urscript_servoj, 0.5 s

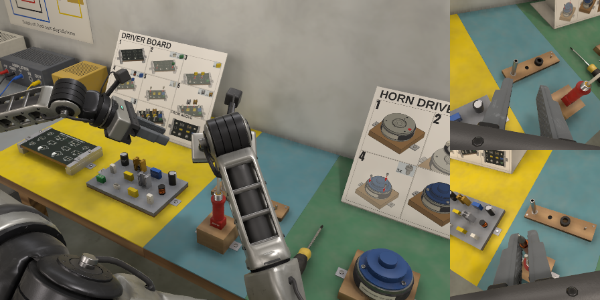R joints 46 28 -33 118 -132 85 15, 502 -74 230, 58 47 -67, 63 -77 0, 9. L joints 55 48 -54 122 -133 59 32, 505 92 216, 67 -49 -56, -59 -81 0, 29. Torso joints 408. Base. Camera -53 -470 691, 69 48 -55, 57 -82 1
servoj([0.7982, 0.4955, -0.5785, 2.0584, -2.3080, 1.4848, 0.2601]) # right
rq_move(235) # right
servoj([0.9553, 0.8392, -0.9506, 2.1274, -2.3182, 1.0237, 0.5509]) # left
rq_move(187) # left
set_torso([0.408])
set_base([0.000, 0.000, 0.0000])

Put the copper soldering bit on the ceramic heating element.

servoj([0.7714, 0.5010, -0.5893, 2.0718, -2.3168, 1.4656, 0.2550]) # right
rq_move(255) # right
servoj([0.9553, 0.8389, -0.9509, 2.1275, -2.3191, 1.0241, 0.5515]) # left
set_base([0.000, 0.000, -0.0001])
